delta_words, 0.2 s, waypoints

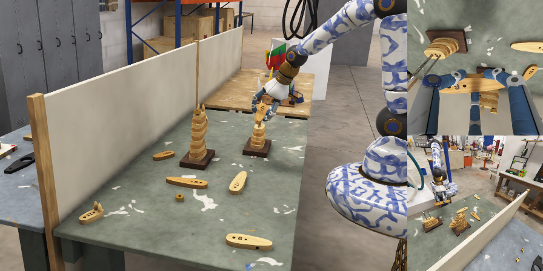R 235 413 1369, -33 90 28, -74 -6 -67, 42, tips 0 -27 146, 24 13 146, -28 16 148. Base. Camera 627, 1 35 94, 100 -3 0

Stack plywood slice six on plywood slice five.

R right 6 up 20 away 50 tipnear 3 cw 2 tipright 6 close 15t500505499i492501498m514491495 B500500500
